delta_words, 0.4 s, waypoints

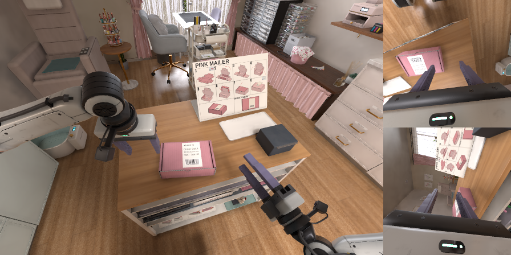R 181 457 251, -44 2 90, 1 100 -2, 60. L -154 411 274, -1 98 22, -100 0 -7, 80. Base. Head -3 48. Camera 1303, 0 74 67, 100 0 0

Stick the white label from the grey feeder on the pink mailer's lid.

R right 0 tipaway 0 L left 2 near 1 tipaway 0
